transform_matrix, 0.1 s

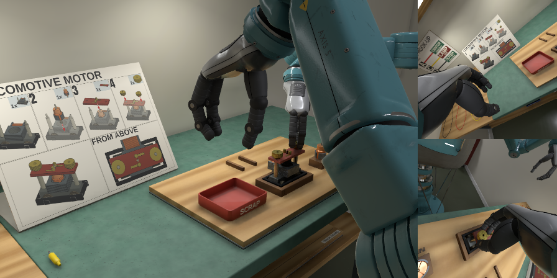R 507 -29 117, 0 -1 -100, -38 92 -1, 24, tips 15 27 124, 24 66 126, 6 65 124. L 407 396 282, 0 0 -100, -100 0 0, 42, tips 15 -19 125, 23 -75 126, 6 -76 126. Base. Camera 114 822 472, 57 -74 -36, -79 -61 1
right matrix: -0.924 -0.383 0.002 0.507 -0.383 0.924 -0.011 -0.029 0.002 -0.011 -1.000 0.117; gripper: 0.024; thumb: 0.015 0.027 0.124; index: 0.024 0.066 0.126; middle: 0.006 0.065 0.124
left matrix: 0.000 -1.000 0.000 0.407 -1.000 0.000 -0.001 0.396 0.001 0.000 -1.000 0.282; gripper: 0.042; thumb: 0.015 -0.019 0.125; index: 0.023 -0.075 0.126; middle: 0.006 -0.076 0.126
base: 0.000 0.000 0.000

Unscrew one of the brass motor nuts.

right matrix: -0.999 0.048 0.001 0.506 0.048 0.999 -0.005 -0.029 -0.001 -0.005 -1.000 0.118; gripper: 0.033; thumb: 0.015 0.022 0.124; index: 0.024 0.071 0.126; middle: 0.006 0.070 0.124
left matrix: 0.000 -1.000 0.000 0.406 -1.000 0.000 0.000 0.396 0.000 0.000 -1.000 0.282; thumb: 0.015 -0.018 0.125; index: 0.023 -0.076 0.126; middle: 0.006 -0.075 0.126
